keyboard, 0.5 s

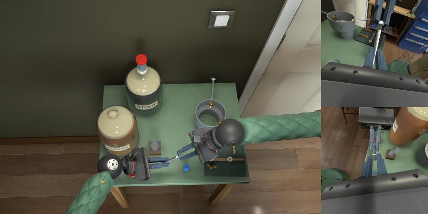R 76 1096 354, -70 70 -13, -38 -21 90, 13. L 16 1153 343, 92 34 18, 19 1 -98, 8. Base. Camera 1297, 0 90 44, 100 0 0

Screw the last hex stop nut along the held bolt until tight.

R> w1 i35 q36 j7 z15 L> x8
